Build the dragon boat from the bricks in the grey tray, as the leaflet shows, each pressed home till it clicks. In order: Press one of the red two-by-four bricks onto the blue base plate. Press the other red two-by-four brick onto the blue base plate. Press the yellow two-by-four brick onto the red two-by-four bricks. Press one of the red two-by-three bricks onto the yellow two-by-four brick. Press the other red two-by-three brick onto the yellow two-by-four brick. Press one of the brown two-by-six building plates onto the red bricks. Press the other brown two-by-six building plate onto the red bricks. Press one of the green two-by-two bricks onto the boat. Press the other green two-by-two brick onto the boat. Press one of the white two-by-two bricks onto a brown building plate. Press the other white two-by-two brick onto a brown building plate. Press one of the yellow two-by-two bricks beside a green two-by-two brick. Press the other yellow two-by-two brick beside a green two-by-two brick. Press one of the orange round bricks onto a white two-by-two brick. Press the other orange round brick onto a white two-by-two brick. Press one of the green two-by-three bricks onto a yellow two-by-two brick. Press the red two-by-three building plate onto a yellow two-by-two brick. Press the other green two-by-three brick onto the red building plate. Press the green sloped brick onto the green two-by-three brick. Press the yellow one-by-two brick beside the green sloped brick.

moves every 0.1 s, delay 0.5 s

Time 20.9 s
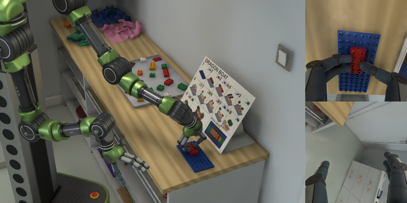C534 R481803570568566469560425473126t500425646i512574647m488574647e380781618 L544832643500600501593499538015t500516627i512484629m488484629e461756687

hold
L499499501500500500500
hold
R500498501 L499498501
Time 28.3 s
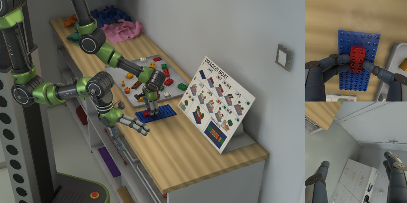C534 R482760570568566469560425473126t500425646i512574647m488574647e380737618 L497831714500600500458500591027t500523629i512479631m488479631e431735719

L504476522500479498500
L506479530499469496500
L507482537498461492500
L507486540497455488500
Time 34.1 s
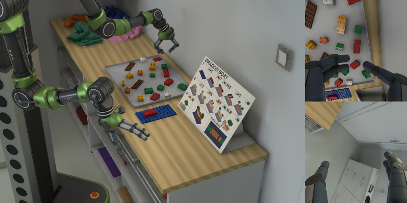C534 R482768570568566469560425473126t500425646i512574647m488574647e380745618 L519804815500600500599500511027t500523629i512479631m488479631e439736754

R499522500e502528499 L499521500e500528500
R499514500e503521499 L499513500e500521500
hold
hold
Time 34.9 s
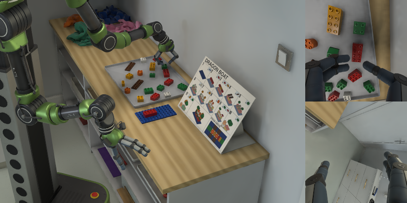C534 R482784570568566469561425473126t500425646i512574647m488574647e380761618 L519820815500600500599500511027t500523629i512479631m488479631e439752754

L500520498
L500525498
L500525499
L499521499
L499514499
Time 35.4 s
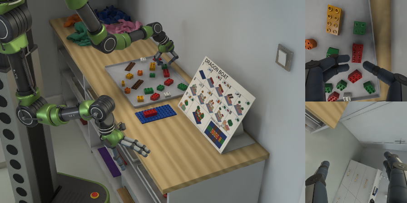C534 R482784570568566469561425473126t500425646i512574647m488574647e380762618 L519821815500600500599500511027t500523629i512479631m488479631e439753754

hold
hold
hold
hold
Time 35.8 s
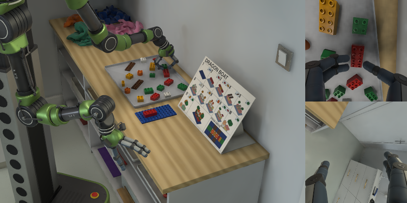C534 R482785570568566469561425473126t500425646i512574647m488574647e380762618 L519829814500600500599500511027t500523629i512479631m488479631e441752755

Lt500495500i500506499m500506499
L499498500
Lt500495500
Lt500495500i500505500m500505500
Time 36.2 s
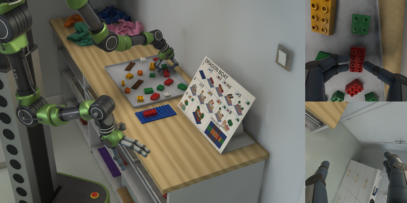C534 R482785570568566469561425473126t500425646i512574647m488574647e380762618 L519832814500600500599500511027t500523629i512479631m488479631e441752755

Lt500495500i500505500m500505500
Lt500495500i500505500m500505500
Lt500498498i500501499m500501499
Lt500496497i500502498m500503498
L499500499499500500500t500494495i500503497m500504497
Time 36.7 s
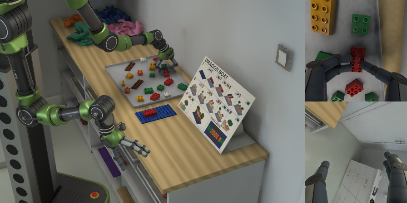C534 R482785570568566469561425473126t500425646i512574647m488574647e380762618 L519832814500600500599500511015t500517629i512485630m488485630e441752755

hold
Lt500493496i500504498m500505497
Lt500495498i500503499m500504498
hold
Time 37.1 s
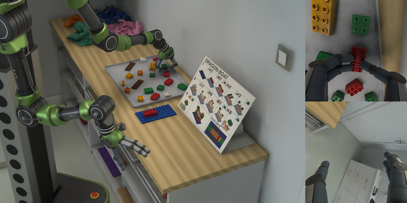C534 R482785570568566469560425473126t500425646i512574647m488574647e380762618 L519832814500600500599500511014t500517630i512486631m488485631e441752755

hold
L499488499
L499478498
L498468490500502499500
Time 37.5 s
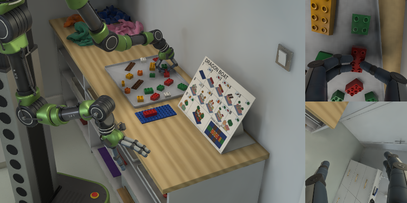C534 R482785570568566469561425473126t500425646i512574647m488574647e380762618 L519832814500600499599500511015t500517629i512485630m488485631e441752756

L497466480501505500500
L495471463500511500500
L494478447500516500500
L492487431500522500500t500494497i500504498m500505498
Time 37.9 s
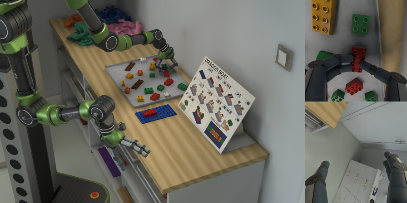C534 R482785570568566469561425473126t500425646i512574647m488574647e380762618 L519829814500600499599500511015t500517630i512485631m488485631e441752755

L492492421500526500500
L491495415500530500500
L491496413499533500500
L490496412499535500500
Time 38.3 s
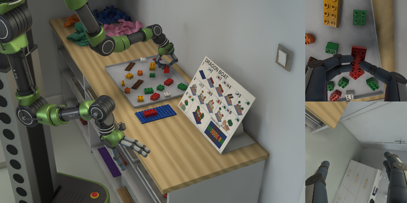C534 R482785570568566469561425473126t500425646i512574647m488574647e380762618 L518820804500600500600500501015t500517630i512485631m488485631e435756748

L490496412499536500500
L490497412499537500500
L491497412499537500500
L491498415499536500500
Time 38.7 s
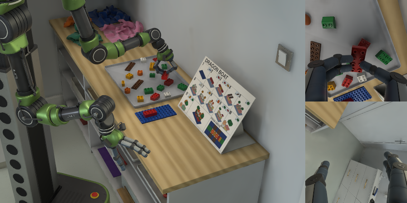C534 R482785570568566469561425473126t500425646i512574647m488574647e380762618 L516818778500600501596500471015t500516630i512485631m488485631e427760736

L492499420499533500500
L492504432499527500500
L494509447499521500500
L496517465499513500500
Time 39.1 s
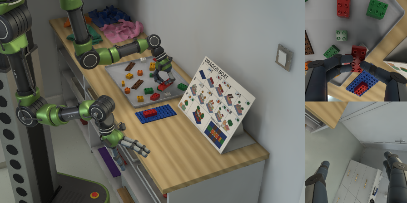C534 R482785570568566469560425473126t500425646i512574647m488574647e380762618 L513817750500600501576500435015t500516630i512485631m488485631e420762729

L498521480499508500500
L499517491
Lt500495498i500503499m500504498
hold
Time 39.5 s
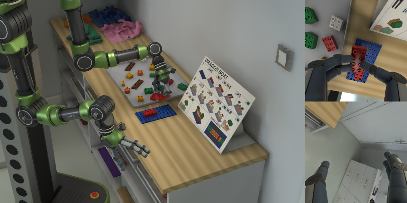C534 R482785570568566469561425473126t500425646i512574647m488574647e380762618 L511818727500600501552500414014t500516630i512485631m488485631e417762727

hold
hold
hold
hold
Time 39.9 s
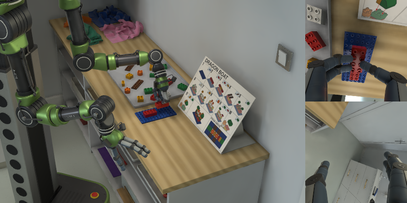C534 R482785570568566469561425473126t500425646i512574647m488574647e380762618 L511823722500600500546500411015t500516630i512485631m488485631e417762726

L500499501
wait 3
L499505499
L499511498500501500500
L498515498
